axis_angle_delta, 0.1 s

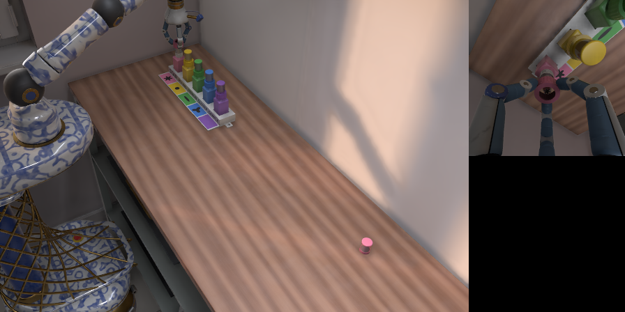R 656 195 153, -1 1 -100, -97 -23 1, 32, tips 0 -23 146, 21 12 146, -21 12 146. Base. Camera -34 -1325 1110, 39 62 -69, 85 -52 1

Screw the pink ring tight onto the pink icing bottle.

position: 0.0 0.0 -1.8; rotation: -0.02 -0.01 1.00 1.1; gripper: 1.7; thumb: 0.0 2.1 -1.1; index: -2.7 -1.6 -1.7; middle: 2.8 -1.4 -1.6
base: 0.0 0.0 0.0
